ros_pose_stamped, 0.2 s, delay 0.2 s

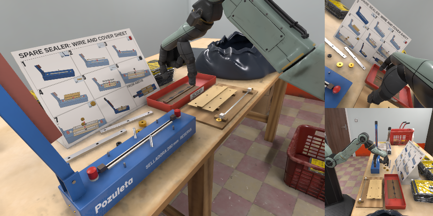R 334 538 141, 0 0 -100, 44 90 1, 58, tips 20 3 150, 19 108 150, 8 52 90, -13 48 79. Base. Camera -239 406 352, 83 28 -48, 27 -96 -9
pose: {position: {x: 0.3336, y: 0.5382, z: 0.1409}, orientation: {x: 0.225, y: 0.974, z: 0.002, w: 0.001}}
gripper: {position: 0.0583}
thumb: {thumb_x: 0.0196, thumb_y: 0.0028, thumb_z: 0.1498}
index: {index_x: 0.0193, index_y: 0.1084, index_z: 0.1500}
middle: {middle_x: 0.0079, middle_y: 0.0521, middle_z: 0.0900}
ring: {ring_x: -0.0133, ring_y: 0.0482, ring_z: 0.0795}
base: {forward: 0.0000, left: 0.0000, turn_left: 0.000}

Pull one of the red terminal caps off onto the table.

pose: {position: {x: 0.3080, y: 0.5313, z: 0.1362}, orientation: {x: 0.233, y: 0.973, z: 0.003, w: 0.001}}
gripper: {position: 0.0417}
thumb: {thumb_x: 0.0195, thumb_y: 0.0129, thumb_z: 0.1486}
index: {index_x: 0.0193, index_y: 0.0911, index_z: 0.1500}
middle: {middle_x: 0.0079, middle_y: 0.0521, middle_z: 0.0898}
ring: {ring_x: -0.0133, ring_y: 0.0482, ring_z: 0.0793}
base: {forward: 0.0001, left: 0.0000, turn_left: 0.000}
